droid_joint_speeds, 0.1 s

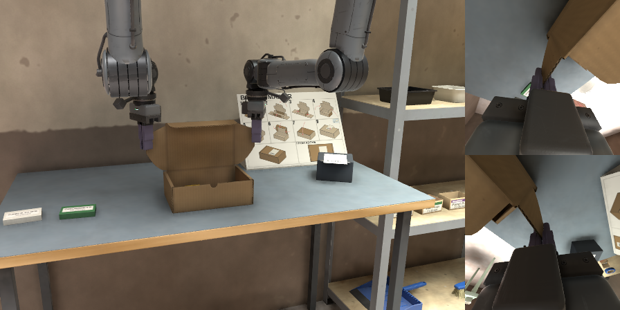R joints 3 0 -12 88 5 -91 -57, 440 -170 168, 0 0 -100, 89 -45 0, 7. L joints 6 -1 -3 84 -40 -91 -23, 447 173 169, 0 0 -100, -91 -41 0, 6. Torso joints 696. Base. Camera -779 305 467, 92 -30 -26, -31 -95 0

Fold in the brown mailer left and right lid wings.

[-0.09, -0.01, -0.09, 0.10, 0.32, -0.01, 0.45, 0.95, -0.14, -0.01, -0.12, 0.16, 0.36, -0.03, 0.48, 0.95, 0.000, 0.000, 0.000, 0.00]
